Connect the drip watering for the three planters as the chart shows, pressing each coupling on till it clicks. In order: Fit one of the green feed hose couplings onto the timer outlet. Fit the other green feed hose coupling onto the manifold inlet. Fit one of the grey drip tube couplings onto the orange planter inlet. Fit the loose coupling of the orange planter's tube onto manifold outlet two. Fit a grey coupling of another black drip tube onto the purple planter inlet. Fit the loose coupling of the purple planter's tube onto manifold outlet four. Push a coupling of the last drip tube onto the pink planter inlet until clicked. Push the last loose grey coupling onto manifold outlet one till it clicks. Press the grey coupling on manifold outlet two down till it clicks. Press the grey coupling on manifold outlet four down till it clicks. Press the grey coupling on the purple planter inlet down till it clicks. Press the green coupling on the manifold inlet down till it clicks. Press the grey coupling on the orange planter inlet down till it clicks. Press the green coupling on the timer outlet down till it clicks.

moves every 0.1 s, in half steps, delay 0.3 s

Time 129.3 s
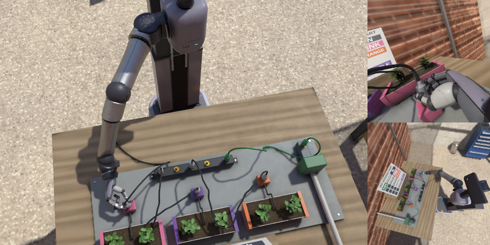C564 R446842330579531447445499417013t523526603i524554606m504549604r491536546e444775417

Rt500498500i501503500m499503500
Rt500497500i500504500m500504500
Rt495491500i498510499m500512500r500499504
Rt491490500i497507499
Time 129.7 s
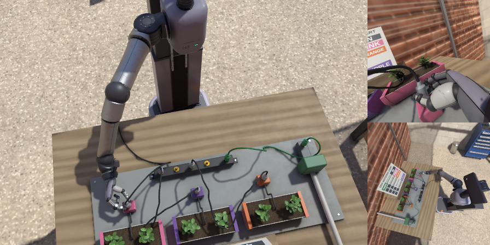C564 R446841330579532448445500416018t523522604i524556606m505551605r491536546e443774417

Rt491493500i497504499r500499504
R501498502t495499501m501503501r500499505
Rt498502500i499500500
Rr501499504
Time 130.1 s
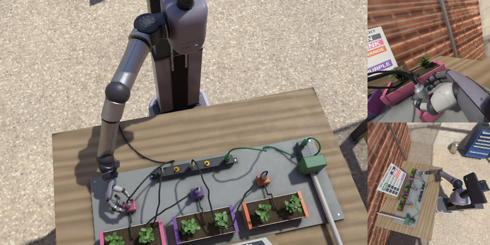C564 R446841330579532448445500416037t516514604i522564605m504562605r491535550e443774417

hold
hold
hold
R503494503504500505500e509486495
R505488502510500509500
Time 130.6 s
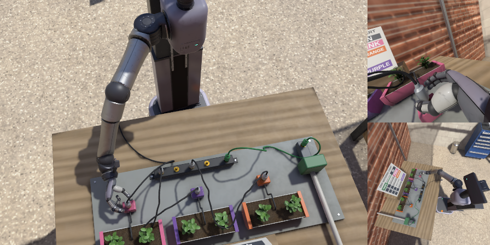C564 R446841330579532448445500416037t513515604i521564605m505564606r492533556e443774417

R510484503513500512500
R510482503515500511500
R508488503511500511500
R505492502507500506500
hold
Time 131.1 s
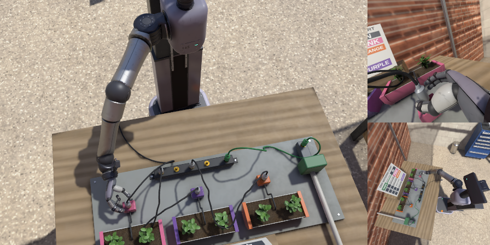C564 R447841330578536449445501416037t513515604i521564605m505564606r492533556e444770416

Rt499503500i499496500m500495499
Rt499504500i499495500
Rm500495500
Rt500503500i500496500m500496500
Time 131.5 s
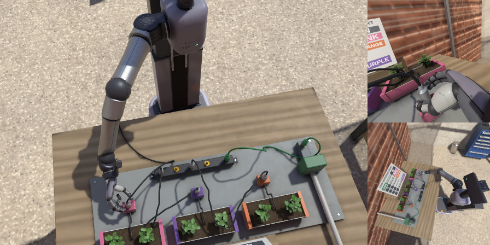C564 R447840331576542451445503417037t513515604i521564605m505564606r492533556e445766416

Rt500503500i500496500m500496500
Rt500503500i500496500m500495500
Rt500503500i500496500m500496500
Rt500503500i500496500m500496500
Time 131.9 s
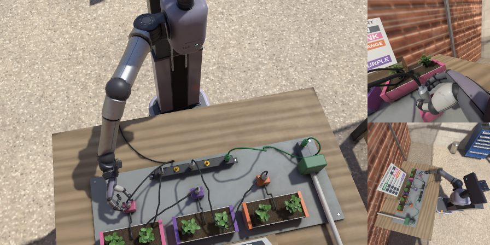C564 R447840331576542451445503417027t512518604i520559605m505558605r492533556e445766416

Rt500504500i500496500m500501500
Rt500499500i500496500m500501500
Rt500501500i501500500m500499500
Rt501512497i499495498m500493498r500500499
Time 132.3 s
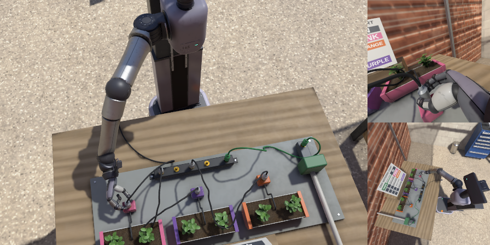C564 R447840331576542451445503417020t512521604i520553605m505554605r492533556e445766416

Rt503524492i498490496m499488495r500500497
Rt504531487i497486494m499485493
Rt504529488i498487495r500500497
Rt504529488i498486495m499485493r500500498
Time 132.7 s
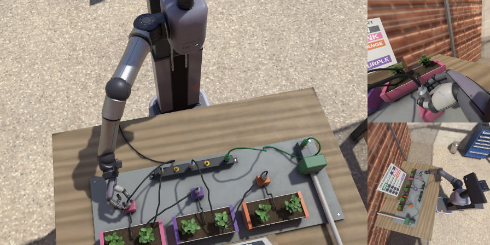C564 R447840331576542451445503417017t512522604i520552605m506553605r492533555e445766416

Rr500500498
Rr500500498
hold
Rr500500498
hold
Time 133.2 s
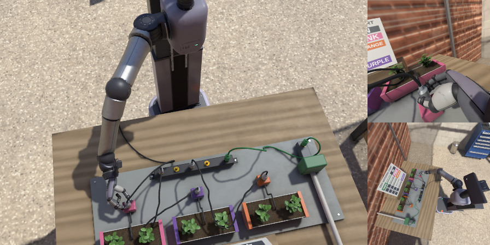C564 R447840331576542451445503417016t512524604i519551605m505553605r492534551e445766416

R501498502499500498500
R500502504491500493500r500501499
R498506505482500486500
R498514507482500486500
R498518507r499501499
R500510504
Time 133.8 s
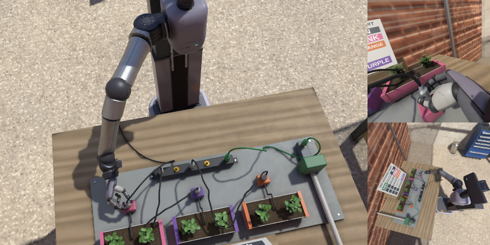C564 R447840331577540450445502416016t512524604i519551605m505553605r492534548e445767416

R501500504t501522492i499489496m500489496
R501496504t499508498i500496499m500496499r501500500
Rt499499500i500501500m500501500r501499501
Rt499498500i499502500m499502500
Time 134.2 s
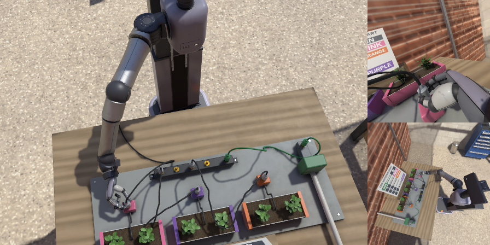C564 R447840331579531448445499416016t514524604i519552605m505553605r491535547e444772417

Rt499497500i499503500m499503500
Rt500496500i499503500m500504500
Rt500493500i500509500m500508500r500500503
Rt499494500i501508500r500499505
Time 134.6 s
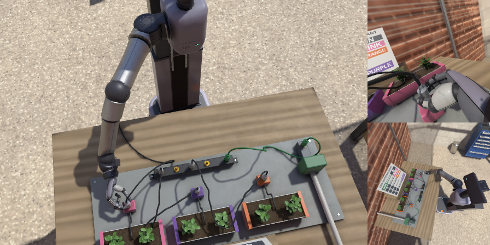C564 R447840331579532448445499416020t514522604i519554606m505555606r492534548e444771417

hold
Rm501502500r500500504
hold
hold
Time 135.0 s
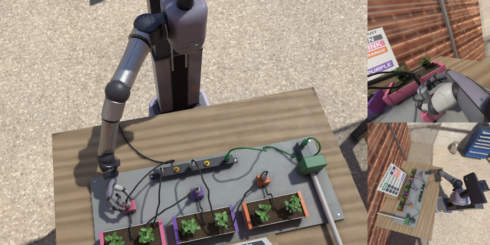C564 R447840331579532448445499416035t513516604i519563606m505563606r492534552e444771417

hold
R503496501t500505500i500494500m500494500
hold
R503500501t500505500i500494500m500494500
R501506502t500504500i500494499m500494499
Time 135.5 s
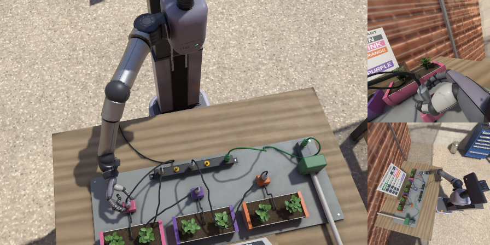C564 R447840331579532448445499416036t513515604i520564606m506564606r492534555e444771417

R501516502t500504500i500494500m500494500
R501520502t500504500i500495500m500494500
R501518504t500504500i500495500m500499500
R503512503t500507499i500496499m499496498
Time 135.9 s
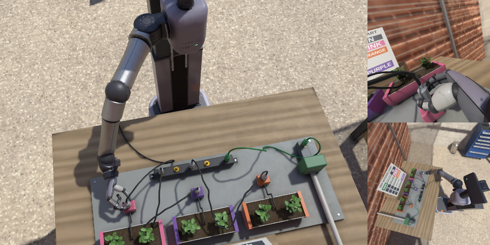C564 R447840331579532448445499416022t513521604i520555605m506555605r492534555e444771417

Rt502522492i498489496m499488494r499500499
Rt503534483i497482492m499481490r500500497
Rt504536480i496480490m499480489
Rt504536480i496478490m497478489
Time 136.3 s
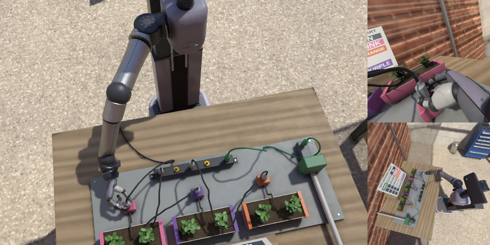C564 R447843331579531448445499416017t513523605i520553606m505554606r492534555e444774417

Rm496479489r500500498
Ri501477490r500500498
Rt502536480r500500498
hold
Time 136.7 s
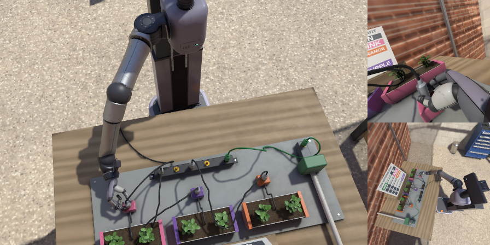C564 R447843331579531448445499416014t515526604i518553605m504552605r492534552e444775417

Ri497478490r500500498
Rt500522492i499487496m499488495r500500499
Rt500502500i501499500m500499500r500500501
Rt500499500i501501500m500501500
Rt500498500i499503500m500502500
Rt500497499i499503499m500503499
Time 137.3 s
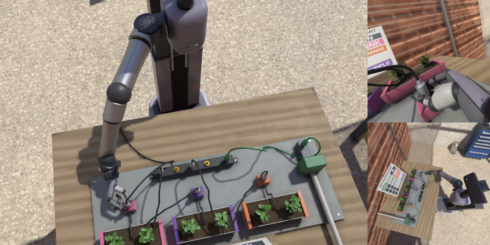C564 R447843331579532448445499416015t515525604i519553605m506552605r492534549e444775417

Rt499494499i500506499m500506499r500500501
Rt498494500i500506500m499507500r500500503
Rm499505500r500500504
Rm499502500
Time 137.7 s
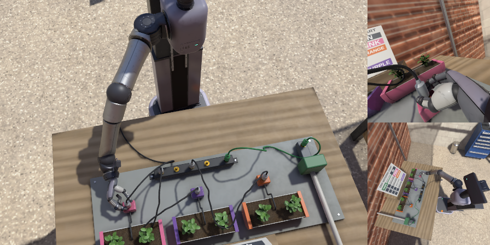C564 R447843331579532448445499416021t515522604i519556605m507556605r492534550e444775417

Rt499500500r500500502
R501490502
R501478502
R501470502t499504500i500495500m500496500r500500501
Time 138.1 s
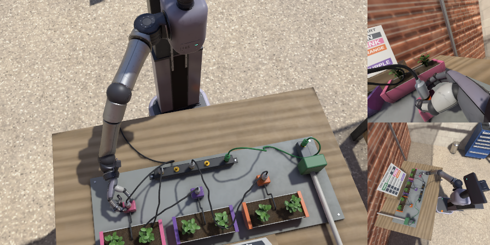C564 R447843331579532448445499416033t514516604i519562605m506562605r492534554e444775417

hold
R501484504t500504501i500494500m500496501
Rt500503501i500494500m500496501
Rt500504500i500494500m500495500
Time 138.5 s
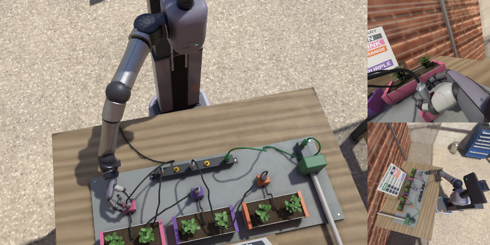C564 R447841331579532448445499416029t513519604i519559606m505560605r492534555e444773417

Rt500505500m500494500
Rt500505500i500500499m500494500
Rt501513496i499492497m500493497r500500499
Rt503528488i498484494m499487492r500500497
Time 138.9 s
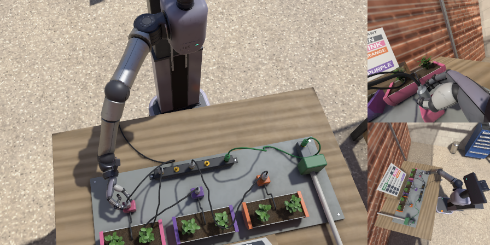C564 R447840331579532448445499416019t513522605i520554606m505555606r492534556e444771417

Rt505539478i497478491m498480488
R501500502
R501504502i497478491r500500498
R501510502r500500498
R501520502t506538479r500500498
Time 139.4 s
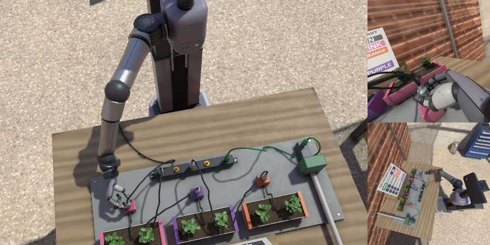C564 R447840331579532448445499416015t513525604i519552605m507553605r492534553e444771417

R501524502i496480491r500500498
hold
Ri497479490r500500498
hold
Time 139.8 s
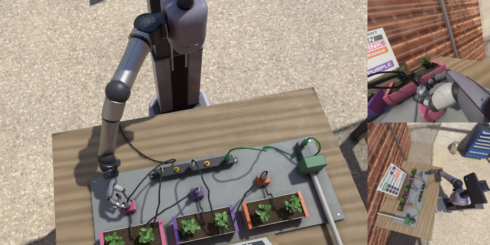C564 R447840331579531448445499416015t513525604i521551605m510553605r492534551e444772417

hold
Rt501537479i499477490r499501499
hold
hold
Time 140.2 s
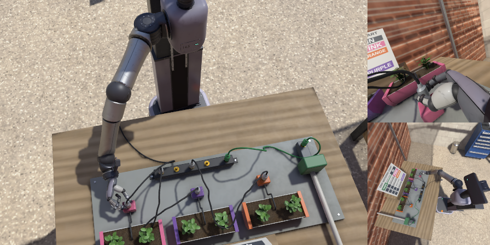C564 R447841331579530447445498416015t517525604i517552606m508553605r492534549e444774417

R501512504t500537479i497478490m495480490r500501499
R501508504
R501504504
hold
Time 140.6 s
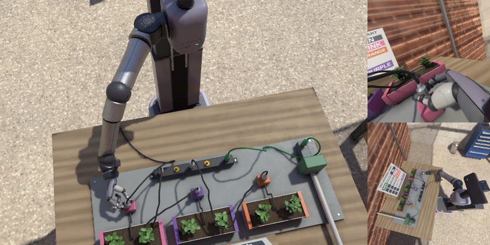C564 R447842331579531447445498416015t517525604i519552606m509553605r491535548e444775417

Ri494480491m498481490r500501500
hold
hold
Ri497478490
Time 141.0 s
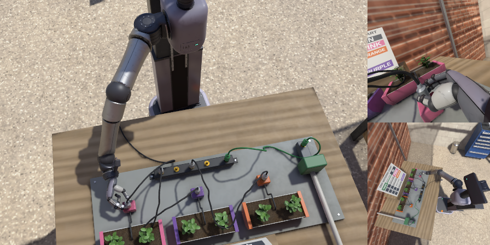C564 R447842331579531447445499416015t516525604i522552606m506553605r491536547e444774417

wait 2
R501508504
R501510504t500530487i498483494m497485493
Rt499511497i500494498m499495498
Rt500499500i500501500m501501500
Rt500498500i499502500m501502500
Rt499497500i499503500m500503500
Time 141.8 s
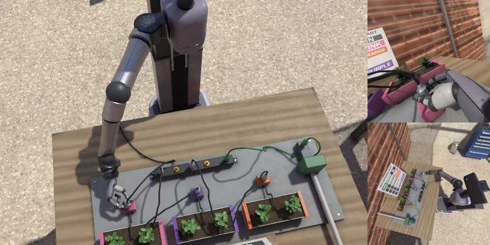C564 R447841331579531447445499416015t515525604i520553606m506553605r491537547e444774417

R503502501t499496499i499503499m500503499
Rt498491499i500509499m499509499r500499503
Rt498493500m499507500r500498505
Ri501505500m498505500r500498506
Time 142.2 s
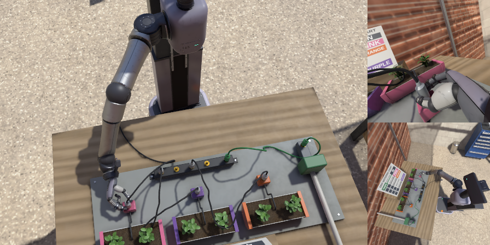C564 R447843331579532448445499416022t515522604i519556606m507556606r491537547e444774417

Rm499501500r500499505
Rt499500500m499500500
hold
Rr500500501
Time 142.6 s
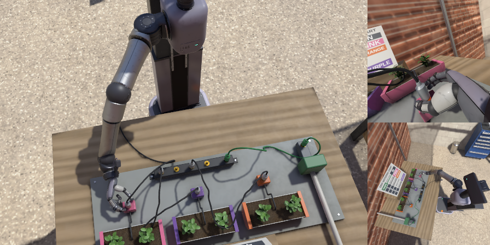C564 R447843331579532448445499416037t514514604i520564605m506564605r491534553e444775417

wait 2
R486482514
R468466529503502503500
R449446547510504509500e466406506
R441434563520506518500e467372515
R440430572529510525500e476356520
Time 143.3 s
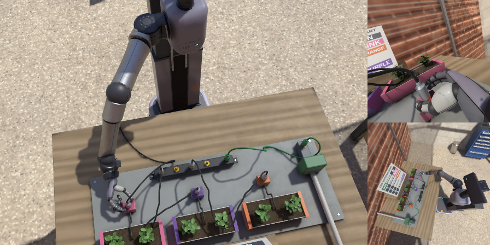C564 R447843331579532448445499416037t513515604i520564605m505564605r491534555e444774417

R441432580535512530500e488354526
R442436584538512533500
R443436586540512532500
R443438586541512534500
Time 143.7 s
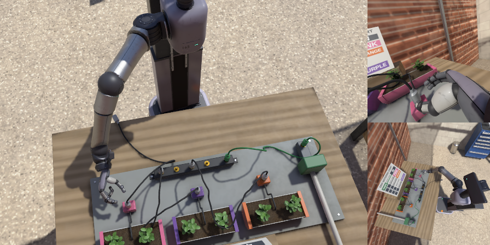C564 R439835339575541448443502418036t513515604i520564605m505564605r491534555e439758418

R445440587541514534500
R445442587539514534500
R448444588539514534500
R448444588539514534500
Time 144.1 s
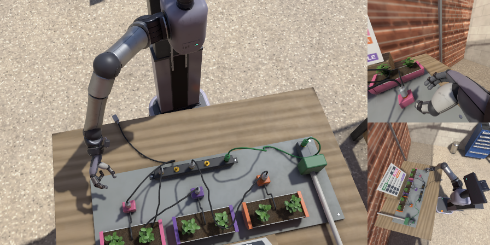C564 R430827351564562455437508423036t513515604i520564605m505564605r491534555e440738423

R449446590541514534500
R451448589541514534500
R451452591541512536500
R451454591539512536500
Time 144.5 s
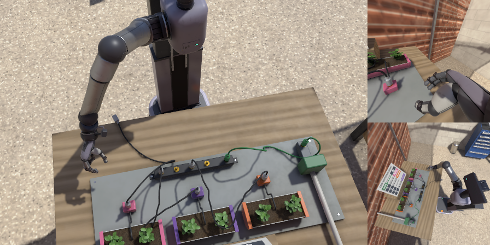C564 R421819364549580465430512430036t513515604i520564605m505564605r491534555e448723428

R453456591539512536500
R454458592539514534500
R456460592539514534500
R455464594541514534500
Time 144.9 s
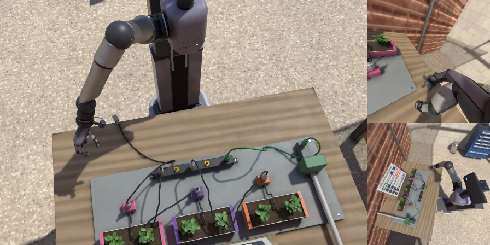C564 R413812378532593481423513437036t513515604i520564605m505564605r491534555e455714434

R456468594541512534500
R457472595541514534500e594552460
R457476595541512534500e579558461
R456486598541514534500e564564461
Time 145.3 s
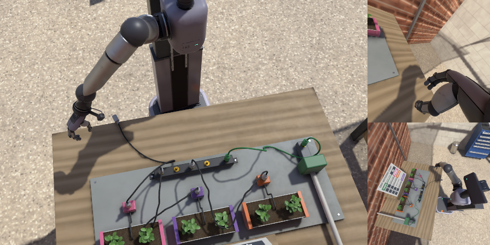C564 R405807393514599499417511445036t513515604i520564605m505564605r491534555e468712434

R457496595540512532500e547566461
R463516583535512531500
R473530564531510527500
R484530542522508519500
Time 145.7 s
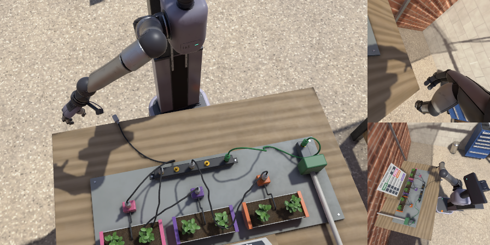C564 R398803408497598519412507453036t513515604i520564605m505564605r491534555e481720428

R493520522513504512500
hold
hold
hold
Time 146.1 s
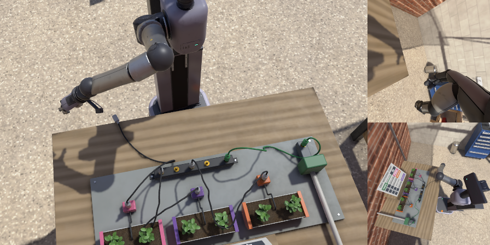C564 R393806419485592536409502459036t513515604i520564605m505564605r491534555e485730422

hold
B500501500
B500509500
B501523500
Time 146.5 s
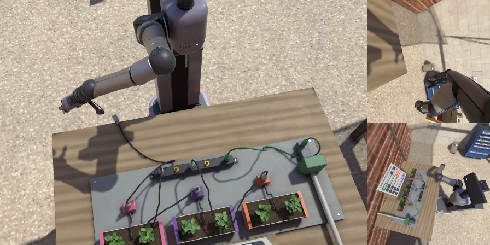C564 R392807420483591539409500459036t513515604i520564605m505564605r491534555e486732421

B502539501
B503551501
B503558501
B503557501
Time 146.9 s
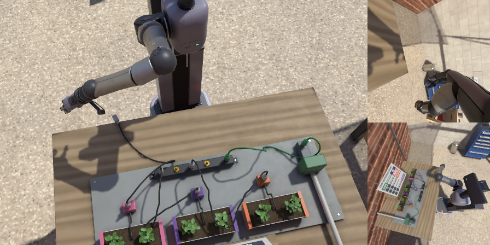C564 R394808421483591539409501459036t513515604i520564605m505564605r491534555e490732422

B503550501
B502537501
B501521501
hold
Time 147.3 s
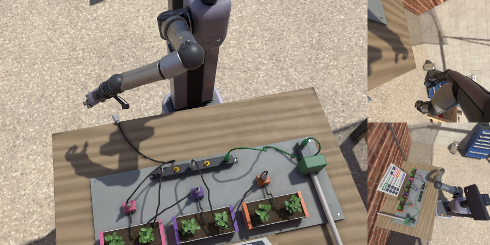C564 R418807427482591538409500459036t513515604i520564605m505564605r491534555e512732428

hold
hold
hold
hold
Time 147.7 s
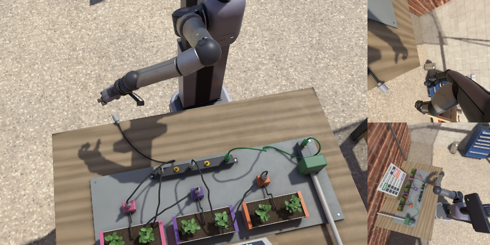C564 R429807429482591538409500459036t513515604i520564605m505564605r491534555e522732430

hold
hold
hold
R501518502500498500500
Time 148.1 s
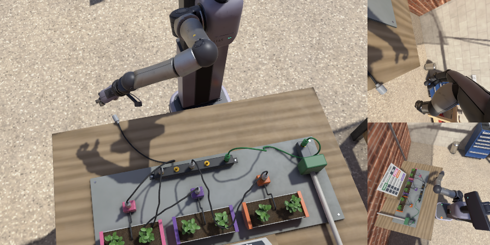C564 R427808429483591539409500459036t513515604i520564605m505564605r491534555e521732430

R501540504
R500570504500496500500
R496592506500494500500
R496610506500492500500
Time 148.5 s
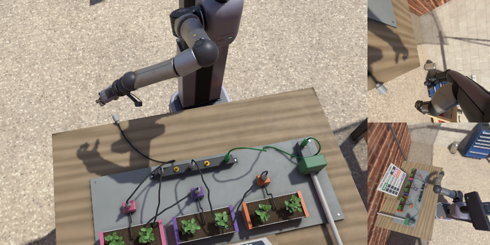C564 R427808429483591539409500458036t513515604i520564605m505564605r491534555e521732430

R498618505500492500500
R501618502498492501500
R502612499498492501500
R504598499498492501500
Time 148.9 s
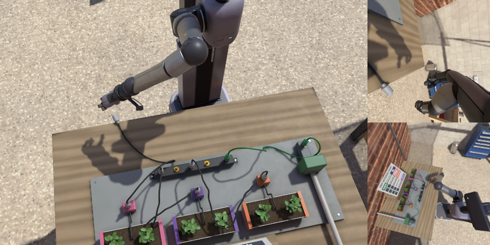C564 R427820429482590539410500456036t513515604i520564605m505564605r491534555e509729430

R502582499497494499500
R503554501
hold
hold
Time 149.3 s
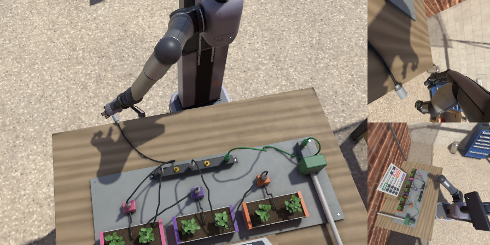C564 R426838430480590538412500453036t513515604i520564605m505564605r491534555e490731430

hold
hold
hold
hold
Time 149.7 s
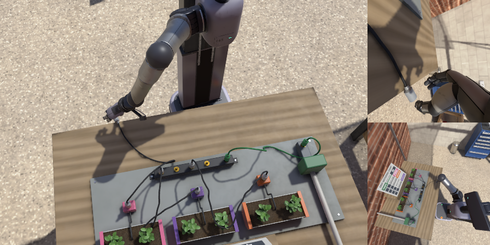C564 R426844430480591537413500451036t513515604i520564605m505564605r491534555e484735430

hold
R500500500
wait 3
R501498502
hold
